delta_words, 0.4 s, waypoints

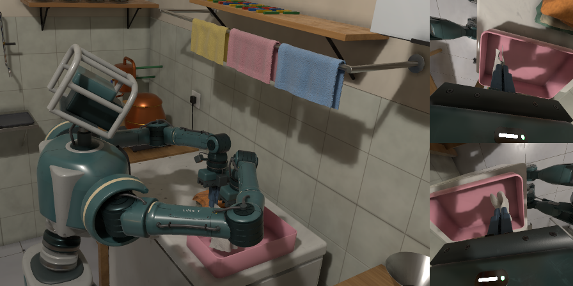R 112 753 1181, -9 100 4, -84 -5 -54, 3. L 52 754 1273, -1 99 -10, 85 6 52, 2. Base. Camera 927, 3 39 92, 100 -8 0

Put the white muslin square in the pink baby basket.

R left 7 down 10 near 5 tipnear 3 tipleft 4 close 3 L left 7 down 10 near 4 tipnear 2 tipleft 4 close 2 B500500500
